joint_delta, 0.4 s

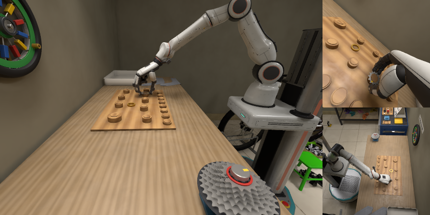R joints 16 29 97 36 31 -73, 732 -97 40, 2 1 -100, 97 25 2, 49, tips 21 30 176, 34 101 178, 9 100 178, -14 57 85, -30 57 77. Torso joints 476. Base. Camera 611 808 319, 1 -92 -39, -100 -3 3

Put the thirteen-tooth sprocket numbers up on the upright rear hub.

R491463501444528552485t501506499i500497500m500497499r499502497l500501498
